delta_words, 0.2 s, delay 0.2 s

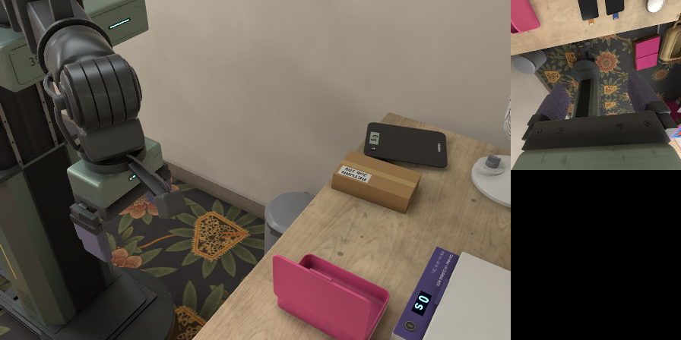R -155 432 434, 0 100 0, -56 0 -83, 94. Base. Camera 1656, 0 63 78, 100 -1 0

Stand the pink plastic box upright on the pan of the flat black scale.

R right 20 away 13 tipnear 2 tipright 2 close 3 B500500500
